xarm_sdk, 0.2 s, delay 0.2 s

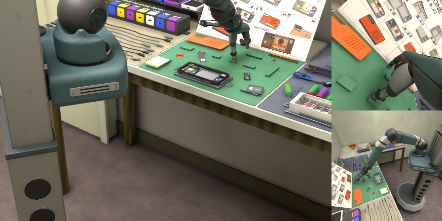R 651 361 21, 16 1 -99, 80 58 14, 51, tips 15 2 125, 15 92 125, 7 43 74. Base. Camera -100 -1131 767, 26 82 -51, 95 -30 0
arm.set_servo_cartesian([650.8, 360.8, 21.2, 171.9, 4.9, 125.3])
arm.set_gripper_position(452)
arm.move_thumb(14.9, 1.5, 124.7)
arm.move_index(14.8, 91.8, 125.2)
arm.move_middle(6.6, 43.3, 74.1)
base.move(0.0, 0.0, 0.0)

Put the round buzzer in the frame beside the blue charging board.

arm.set_servo_cartesian([661.4, 346.6, 21.8, 171.9, 4.8, 123.9])
arm.set_gripper_position(449)
arm.move_thumb(14.7, 1.4, 124.7)
arm.move_index(14.6, 91.7, 125.2)
arm.move_middle(6.6, 43.3, 73.9)
